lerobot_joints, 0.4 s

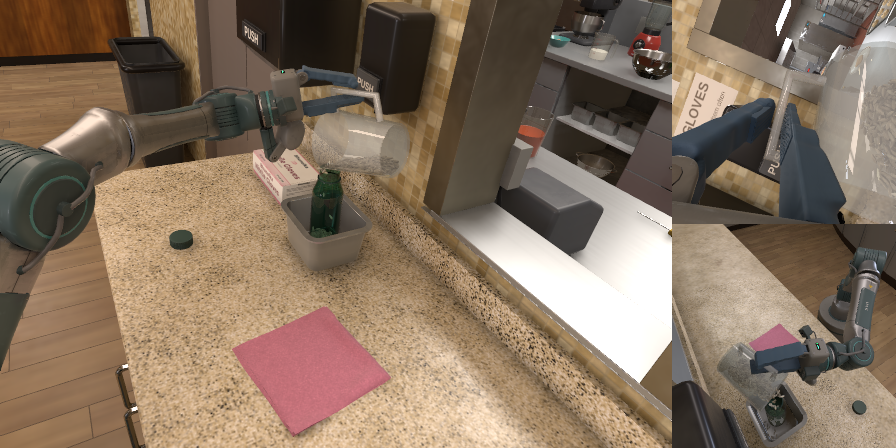R joints -39 34 67 -110 62 15, 757 325 381, 93 -31 20, 16 -14 -98, 13. Torso joints 19. Camera 304 -372 668, 44 69 -57, 87 -48 9
{"j1.pos": -39.1, "j2.pos": 33.9, "j3.pos": 67.4, "j4.pos": -109.8, "j5.pos": 61.6, "j6.pos": 15.3, "grip.pos": 14, "t1.pos": 19.4}

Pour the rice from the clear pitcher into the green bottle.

{"j1.pos": -39.0, "j2.pos": 33.9, "j3.pos": 67.3, "j4.pos": -110.2, "j5.pos": 61.1, "j6.pos": 15.1, "grip.pos": 0, "t1.pos": 19.4}
